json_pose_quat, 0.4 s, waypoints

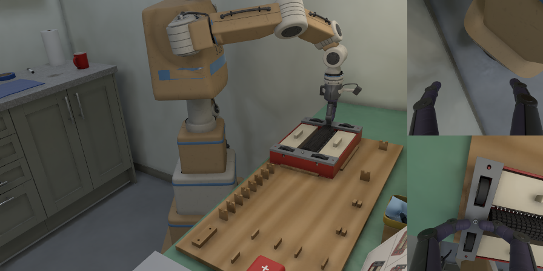R 476 -142 888, 0 -1 -100, -36 -93 1, 12, tips 0 -16 130, 0 13 129. L 47 334 463, 9 0 -100, -76 -65 -6, 126, tips 0 75 146, 0 -74 147. Base. Camera 194 -1277 1409, -13 89 -43, 99 10 -9
{"right": {"position": [0.476, -0.142, 0.888], "rotation": [0.003, 0.983, -0.184, 0.000], "gripper": 0.012, "thumb": [0.000, -0.016, 0.130], "index": [0.000, 0.013, 0.129]}, "left": {"position": [0.047, 0.334, 0.463], "rotation": [0.017, -0.907, 0.420, -0.040], "gripper": 0.126, "thumb": [0.000, 0.075, 0.146], "index": [0.000, -0.074, 0.147]}, "base": [0.000, 0.000, 0.000]}

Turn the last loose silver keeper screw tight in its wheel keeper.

{"right": {"position": [0.477, -0.143, 0.886], "rotation": [0.000, 0.972, 0.237, 0.000], "gripper": 0.015, "thumb": [0.000, -0.016, 0.131], "index": [0.000, 0.016, 0.131]}, "left": {"position": [0.047, 0.333, 0.463], "rotation": [0.018, -0.906, 0.420, -0.039]}}
